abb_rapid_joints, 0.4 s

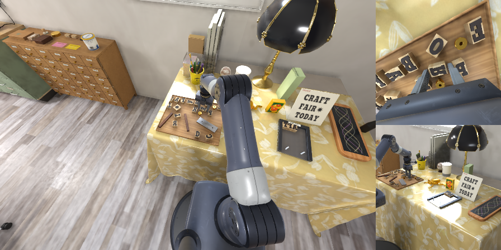R joints -22 71 48 0 62 31, 631 235 33, 0 0 -100, -16 -99 0, 49. Torso joints 498. Base. Camera 10 173 751, 54 15 -83, 26 -96 0
MoveAbsJ [-22.3,70.5,47.7,0.2,61.6,31.3], vmax, fine, tool0;
g_MoveTo 49.0;
Set_torso [497.8];
Set_base [0.0,0.0,0.0];

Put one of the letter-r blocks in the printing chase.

MoveAbsJ [-22.4,70.6,47.5,0.2,61.7,31.4], vmax, fine, tool0;
g_MoveTo 35.0;
Set_base [-0.1,0.0,0.0];
